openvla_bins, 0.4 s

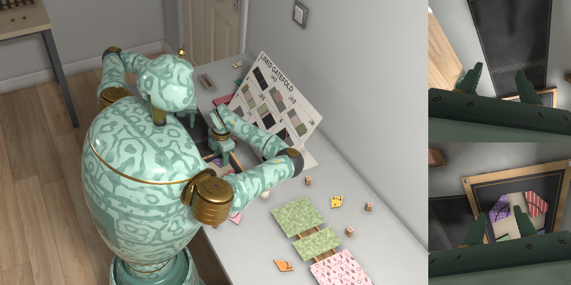R 25 57 1644, -1 69 72, 50 63 -60, 50. L -120 -73 1704, -1 70 72, 100 4 -3, 60. Base. Camera 1270, 1 -69 -73

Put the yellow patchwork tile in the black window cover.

159 110 82 160 115 103 120 128 128 128 128 128 128 139 128 128 128
